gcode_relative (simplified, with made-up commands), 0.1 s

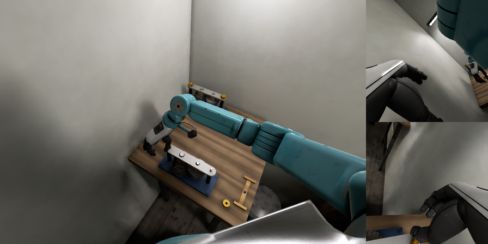R 450 -28 136, -1 0 -100, -4 100 0, 32, tips 20 24 124, 24 71 125, 6 71 126. L 128 362 487, 49 -23 -84, -73 42 -54, 96, tips 15 12 123, 21 -106 124, 4 -106 125. Base. Head -16 50. Camera 95 -21 709, 62 -18 -76, -27 -96 0

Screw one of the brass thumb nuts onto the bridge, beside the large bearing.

T1 G91 G1 X5.4 Y0.2 Z0.0 A0.0 B0.0 C0.0 S26.4
